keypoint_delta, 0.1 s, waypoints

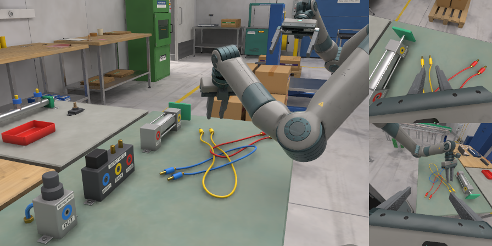R 402 162 1278, -41 60 -68, -86 -3 50, 128. L 109 364 1123, -6 85 52, 99 -1 12, 34. Camera 1310, 0 33 94, 100 0 0

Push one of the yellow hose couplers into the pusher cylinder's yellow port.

R500500500500500500500500500 L498515517502503495502502499
